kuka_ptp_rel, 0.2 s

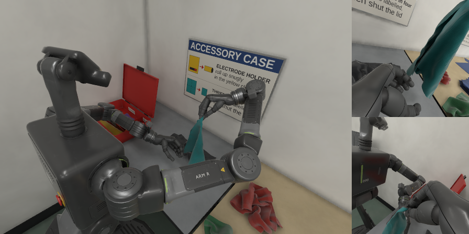R joints 93 34 -58 61 146 -115 -41, 425 -181 1183, -54 20 -82, -23 90 37, 0, tips 13 46 125, 21 53 126, 4 51 128, -13 47 122, -28 49 109. L joints 64 32 -83 127 22 -43 119, 357 -115 958, -18 -84 -51, -98 20 1, 37, tips 15 -21 125, 21 -72 125, 4 -73 126, -12 -73 122, -27 -76 110. Torso joints 277. Base. Camera -92 -469 1559, 64 54 -55, 67 -74 5

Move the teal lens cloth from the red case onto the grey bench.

L: PTP_REL {A1 0.15, A2 -0.30, A3 0.09, A4 -0.43, A5 0.31, A6 0.07, A7 -0.18}
L: GRIP(36.9)
